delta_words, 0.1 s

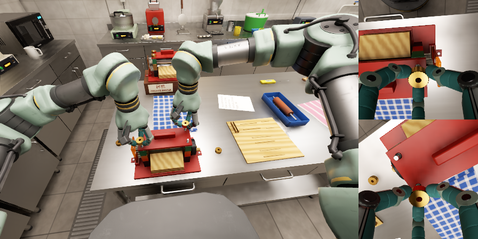R 25 394 376, -1 100 0, -60 0 80, 23, tips 0 -19 146, 18 10 146, -17 10 146. L -134 394 296, 1 100 0, -84 0 -54, 24, tips 0 20 146, 17 -10 146, -17 -10 146. Base. Head -7 45. Camera 570, 0 71 71, 100 0 0

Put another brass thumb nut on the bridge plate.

R right 1 down 2 close 14t500511495i485492492m515493493 L down 3 near 1 tipaway 0 close 15t500489495i485507493m514508493 B500500500
